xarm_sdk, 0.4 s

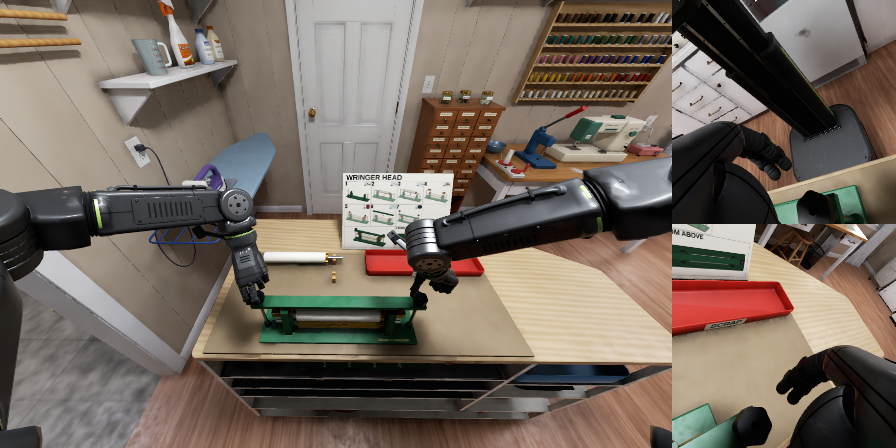R 446 -206 210, -7 13 -99, 44 -88 -15, 55, tips 13 6 105, 20 73 105, 5 73 105, -8 34 55, -18 33 50. L 445 204 211, 13 6 -99, 91 39 15, 55, tips 13 -5 105, 20 -73 105, 5 -73 105, -8 -34 56, -18 -33 50. Base. Camera 139 1 669, 76 1 -65, 1 -100 0
right.set_servo_cartesian([446.0, -205.9, 210.0, -171.3, 0.3, 26.7])
right.set_gripper_position(578)
right.move_thumb(12.7, 5.6, 104.7)
right.move_index(19.6, 73.1, 105.3)
right.move_middle(5.2, 72.8, 105.5)
right.move_ring(-8.2, 33.8, 55.4)
right.move_little(-17.6, 32.6, 50.4)
left.set_servo_cartesian([444.5, 204.1, 211.3, 171.6, -0.2, 113.0])
left.set_gripper_position(578)
left.move_thumb(12.8, -5.3, 104.7)
left.move_index(19.6, -72.7, 105.4)
left.move_middle(5.5, -72.7, 105.4)
left.move_ring(-8.4, -33.6, 55.6)
left.move_little(-17.9, -32.7, 50.1)
base.move(0.0, 0.0, 0.0)

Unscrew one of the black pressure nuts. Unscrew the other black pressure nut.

right.set_servo_cartesian([448.8, -208.9, 176.2, -171.4, 0.0, 2.1])
right.set_gripper_position(421)
right.move_thumb(12.8, 12.4, 104.7)
right.move_index(19.6, 64.4, 105.3)
right.move_middle(5.2, 64.1, 105.5)
right.move_ring(-9.0, 33.9, 55.5)
right.move_little(-17.3, 32.6, 50.5)
left.set_servo_cartesian([448.7, 202.3, 175.5, 171.2, -0.1, 119.5])
left.set_gripper_position(421)
left.move_thumb(12.8, -12.1, 104.7)
left.move_index(19.6, -64.0, 105.4)
left.move_middle(5.5, -64.1, 105.4)
left.move_ring(-8.5, -33.7, 54.8)
left.move_little(-17.2, -32.7, 50.2)
base.move(-0.1, 0.1, 0.0)
